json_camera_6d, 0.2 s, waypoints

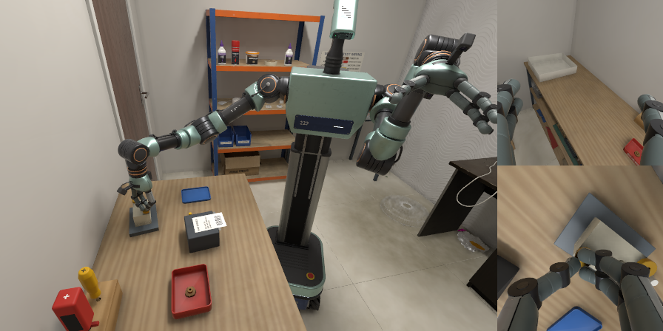R -386 154 906, -5 85 52, -88 -28 38, 0, tips 0 -8 145, 12 6 145, -12 6 146. L 335 -98 420, -43 69 -59, -90 -34 25, 126, tips 0 75 145, 12 -74 147, -12 -74 147. Base. Camera 724, 5 -85 -52
{"right": {"position": [-0.386, 0.154, 0.906], "rotation": [-0.472, 0.438, -0.765, -0.880, -0.284, 0.381], "gripper": 0.000, "thumb": [0.000, -0.008, 0.145], "index": [0.012, 0.006, 0.145], "middle": [-0.012, 0.006, 0.146]}, "left": {"position": [0.335, -0.098, 0.420], "rotation": [0.028, -0.639, -0.769, -0.904, -0.344, 0.253], "gripper": 0.126, "thumb": [0.000, 0.075, 0.145], "index": [0.012, -0.074, 0.147], "middle": [-0.012, -0.074, 0.147]}, "base": [0.000, 0.000, 0.000]}

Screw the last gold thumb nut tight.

{"right": {"position": [-0.386, 0.152, 0.909], "rotation": [0.445, 0.486, -0.752, -0.894, 0.193, -0.404], "gripper": 0.000, "thumb": [0.000, -0.008, 0.145], "index": [0.012, 0.005, 0.145], "middle": [-0.012, 0.006, 0.146]}, "left": {"position": [0.334, -0.097, 0.419], "rotation": [0.028, -0.638, -0.770, -0.904, -0.345, 0.252], "gripper": 0.126, "thumb": [0.000, 0.075, 0.145], "index": [0.012, -0.074, 0.147], "middle": [-0.012, -0.074, 0.147]}, "base": [0.000, 0.000, 0.000]}
